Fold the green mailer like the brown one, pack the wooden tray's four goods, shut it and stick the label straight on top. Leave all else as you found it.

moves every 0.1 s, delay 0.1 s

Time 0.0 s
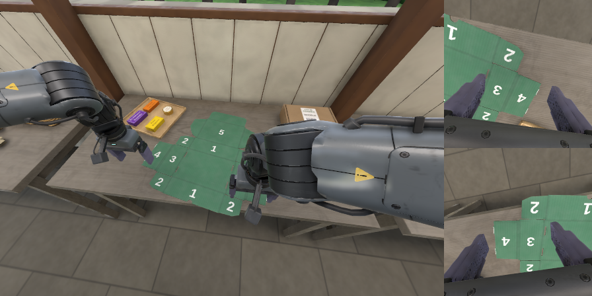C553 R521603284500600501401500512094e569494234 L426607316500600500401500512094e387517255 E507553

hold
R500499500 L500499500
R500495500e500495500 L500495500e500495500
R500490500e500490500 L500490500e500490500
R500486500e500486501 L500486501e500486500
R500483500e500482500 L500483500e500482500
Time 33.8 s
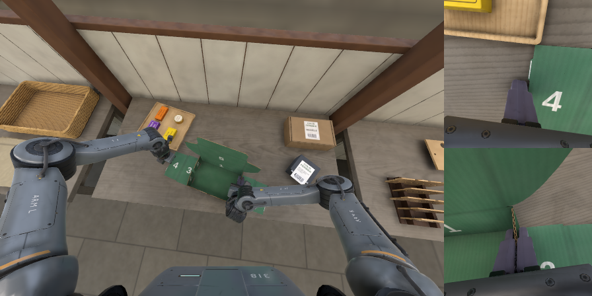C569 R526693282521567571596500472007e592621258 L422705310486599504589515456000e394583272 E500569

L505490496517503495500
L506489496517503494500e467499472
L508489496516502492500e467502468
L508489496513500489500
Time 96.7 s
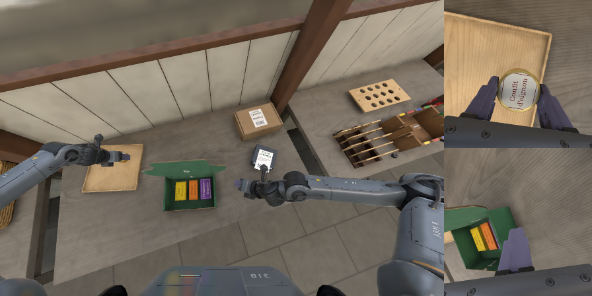C569 R518674273451583527584553489000e625591254 L370684304498596526600500505057e359575228 E500569

L543493453
L543494452
L542494453500499499500
L543494453
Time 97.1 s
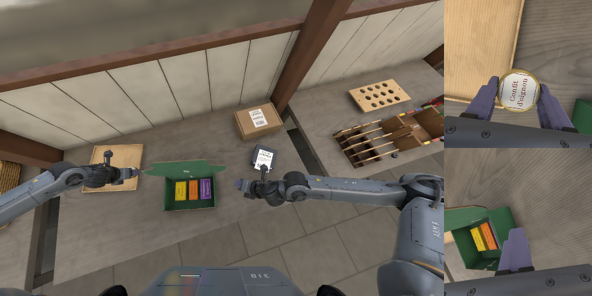C569 R518674273451583527584553489000e625591254 L389681284498596526600500507057e355570216 E500569

L543494453499499500500
L544494455
L549496467
L557498481e508524537
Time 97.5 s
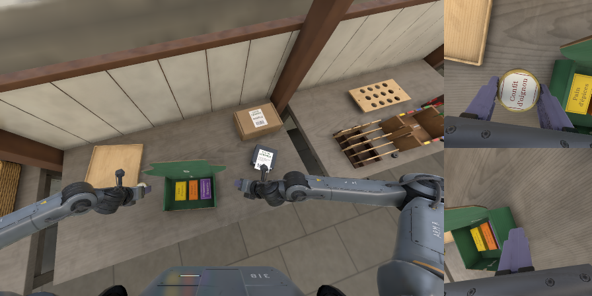C569 R518674273451583527584553489000e625591254 L409678264497597526600501508057e355569211 E500569

L562499494e518534561
L562499503500500500500
L561500505
L559501505
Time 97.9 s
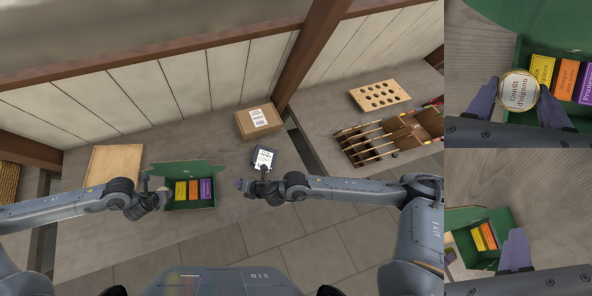C569 R518673273451583527584553489000e625591254 L436677262498597526600500508057e363582235 E500569

L558506506e570525575
L557513508e575510569
L538531510e547513532
L515550510e511521497
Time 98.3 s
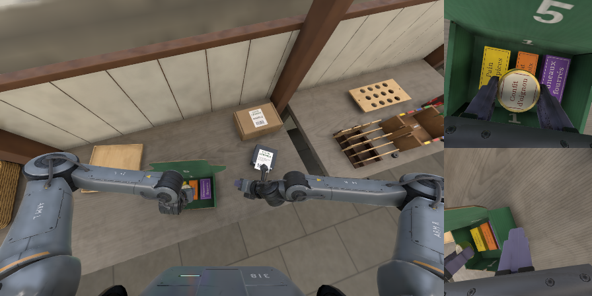C569 R518674274452583527584553489000e625591254 L461682265498596526600500507057e391593267 E500569

L501544506
L499525505501500499510
L499511502500500499506
hold
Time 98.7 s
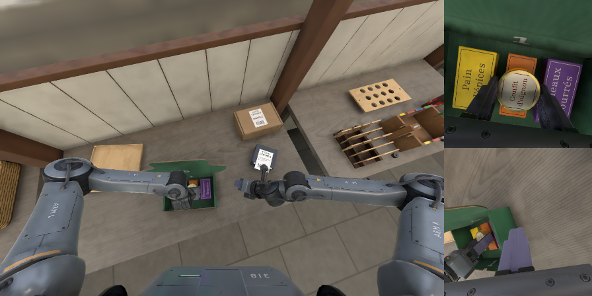C569 R518673273451583527584553489000e625591254 L462697268497596526600500508057e395600265 E500569

hold
hold
hold
hold
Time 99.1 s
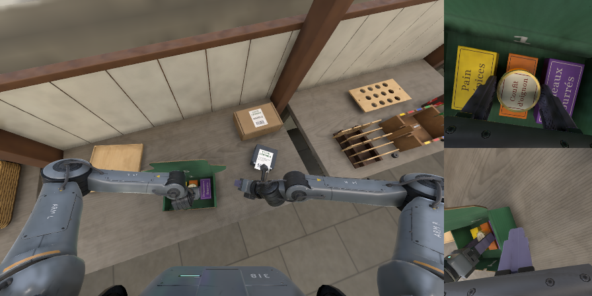C569 R518673273451583527584553489000e625591254 L462698268498597526600500508063e394600265 E500569

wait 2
R491476504500496500500 L499480496
R482452508500492500500 L497460492500499500497e502485510
R479443511500490499500 L494453493500497500500e508471521
R479444509499490499500 L491458491499494500500e512460527
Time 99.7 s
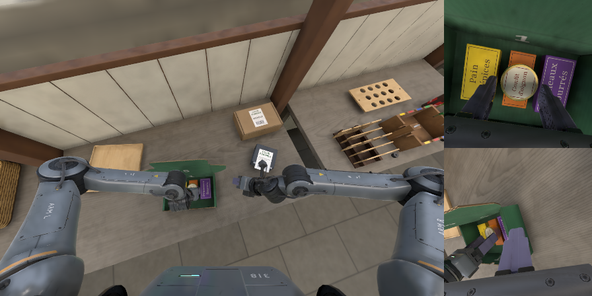C569 R515666275450583525584553493000e623586259 L462691266498597526600500508063e394597267 E500569

R479444510499491499500 L484474489497487499500e504462518
R479444510500491499500 L478491488495480498500e489477501
R479444509500490500500 L476498487494477497479e477489488
R477447509500490500500 L477499487494476496468e472493481
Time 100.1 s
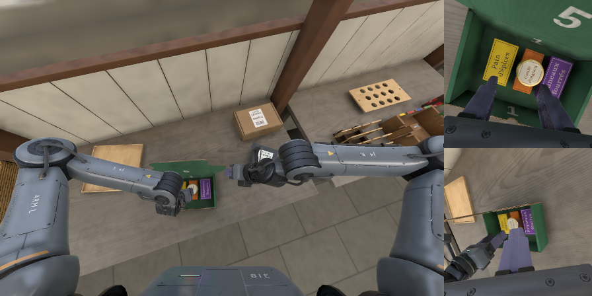C569 R505638280448583517585552506000e615571271 L455677261496598522596498527060e394583272 E500569

R466458510500492500500 L477500487495476496500
R454472510500495500500 L476500488495477497485
R445488509e445488527 L476499487495477497500
R442501508500499500500e440493523 L478499488495477496491
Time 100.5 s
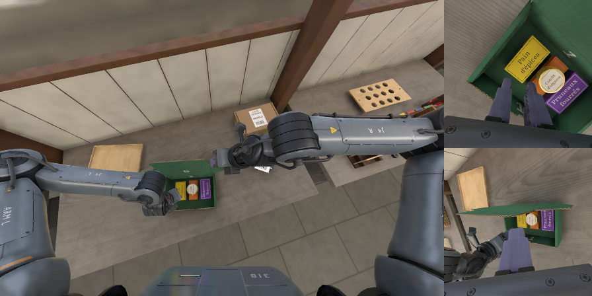C569 R490620284446583511584552516000e601559280 L445677256495599512580496560017e381581263 E500569

R440507507 L477500488495477496500
R445507507500500500500 L478502488495477497494
R466502505 L482512491496481497500
R490502502 L487524493497487498500
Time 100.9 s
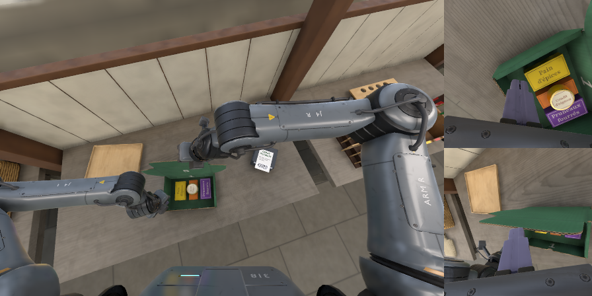C569 R464620287446584510584552517000e575557289 L435676250498600503553498584000e368577248 E500569

L494523495498493499500e497505491
L498516499e500503499
L500509501e500502501
Le500503500
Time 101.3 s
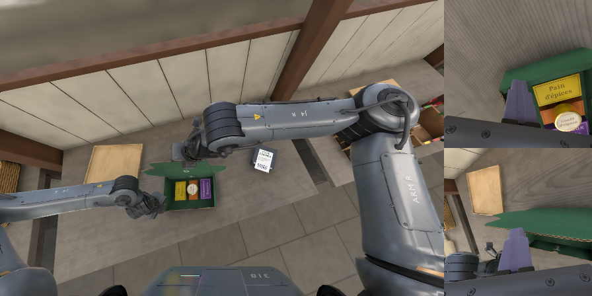C569 R462621288446584510584552517000e572558289 L431686248500600500542500591000e366580242 E500569

R500500500
hold
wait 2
R501499500
hold
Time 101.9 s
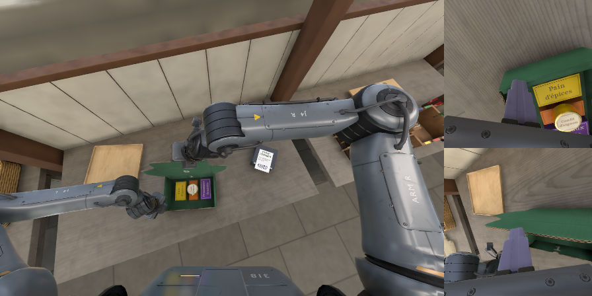C569 R461621288446583510584552517000e572558289 L431685248500600500542500591000e366580242 E500569

hold
hold
R501507499
R501514498
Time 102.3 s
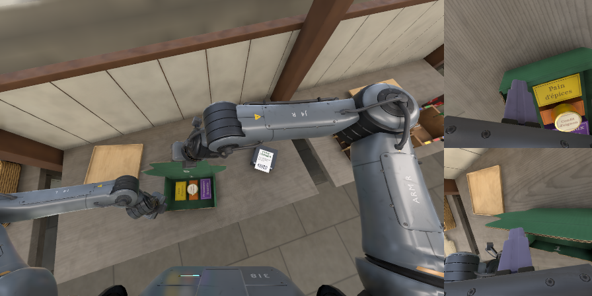C569 R462621288446583510584552517000e572558289 L431685248500600500542500591000e366580242 E500569

R501514498
R501510498
R501506490
R502504481
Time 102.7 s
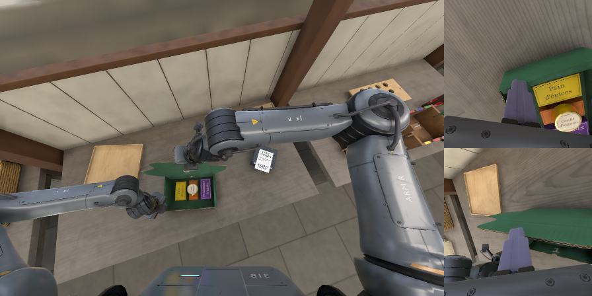C569 R462626287446583510584552517000e572561289 L431685248500600500542500591000e366580242 E500569

R503506476
R503510476
R503517475
R503526474
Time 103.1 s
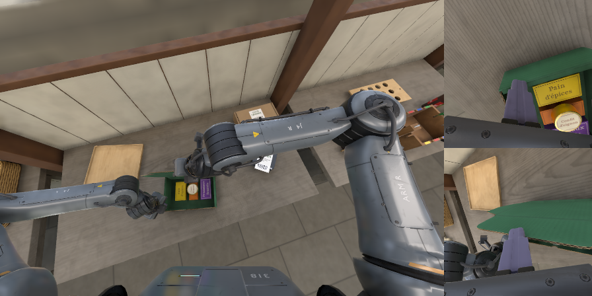C569 R462627277445583511583553517000e572562289 L431685248500600500542500591000e366580242 E500569

R503537477
R503543483
R502542492e497526497
R501540500e500523497
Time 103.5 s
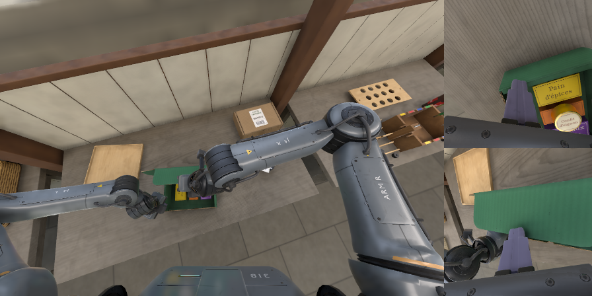C569 R463639269445583510583553517000e570571289 L431685248500600500542500591000e366580242 E500569

R501534507e502518497
R500527511e502515497
R500520514
R501512511
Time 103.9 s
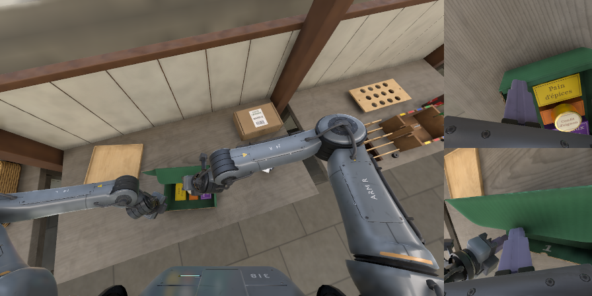C569 R463655272446583510583553517000e570579287 L431685248500600500542500591000e366580242 E500569

R508495489
R519479468500501499510 L500503501500500500510
R535475469498503500507 L496490502500500498507
R549479483496505500515e546485495 L490477504500499496517
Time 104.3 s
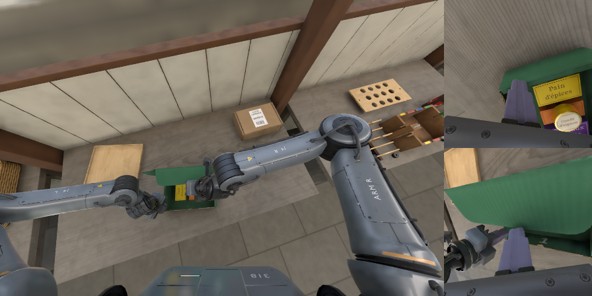C569 R468651265446583510584553516000e572579287 L431685248500600500542500591000e366580242 E500569

R556488499493509501500e562490484 L480475507500497493500
R558497511489514502517e574497473 L472481510500496491531
R558502517487516503500e577499462 L468485510500495489500
R558504519487517503522e571497455 L469486512500495489535
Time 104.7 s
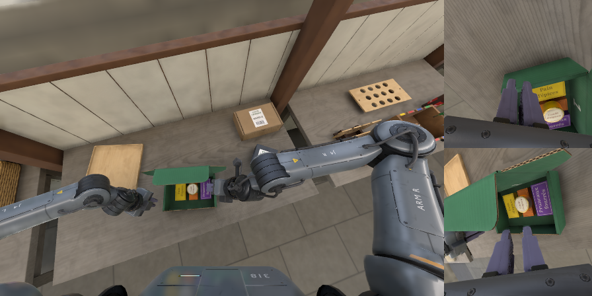C569 R493647266445583509583555495025e598575281 L421675252512599500537495593013e357571224 E500569

R556505520487517503500e561495452 L468487512500495489500
R550505521486518503512e548495455 L468487512500495488524
R532508522484519502500e526497474 L469487514500495488500
R513511523484519501511 L472487519500495488512
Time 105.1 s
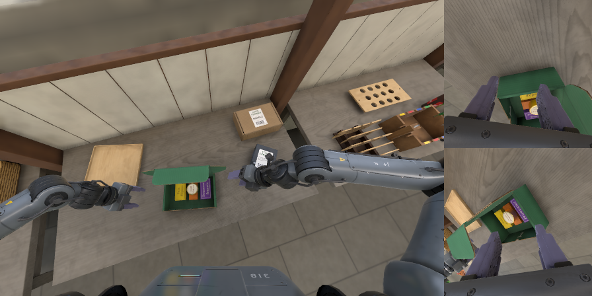C569 R516649275444582507575554461052e625574261 L407669257529596502528489595059e354565202 E500569

R500512524483519501500 L482489528499495489500
R496513523483519501511 L493491535498494489510
R495512524483519501500 L501493539498495490500
R494512523483519500511 L504494538498495491509
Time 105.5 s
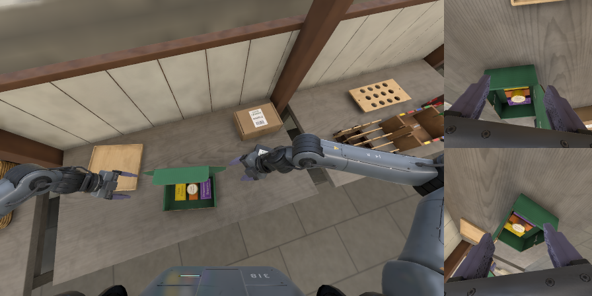C569 R517654285443582502557541429074e624576261 L401665270545589503518487597081e354565203 E500569

R495512523483518500500 L506494539498495491500
R493512524484518501507 L507495538499496491503
R484511526486516501500 L514496535499497493500
R477508526488513500500e473506521 L519497530499498496500
